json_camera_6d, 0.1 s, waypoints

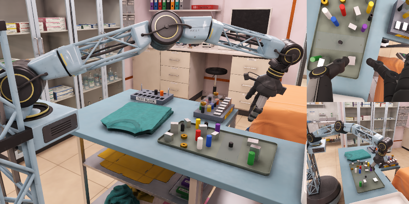R 418 46 1035, -27 83 48, 37 -38 85, 47, tips 0 -36 176, 30 125 157, 0 34 178, -30 124 157. Base. Camera 537, 0 -94 -34
{"arm": {"position": [0.418, 0.046, 1.035], "rotation": [-0.891, -0.406, 0.204, 0.366, -0.376, 0.851], "gripper": 0.047, "thumb": [0.000, -0.036, 0.176], "index": [0.030, 0.125, 0.157], "middle": [0.000, 0.034, 0.178], "ring": [-0.030, 0.124, 0.157]}, "base": [0.000, 0.000, 0.000]}

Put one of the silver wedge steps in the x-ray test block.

{"arm": {"position": [0.438, 0.072, 1.015], "rotation": [-0.886, -0.411, 0.213, 0.377, -0.373, 0.848], "gripper": 0.047, "thumb": [0.000, -0.036, 0.176], "index": [0.030, 0.123, 0.158], "middle": [0.000, 0.034, 0.178], "ring": [-0.030, 0.124, 0.157]}, "base": [0.000, 0.000, -0.001]}
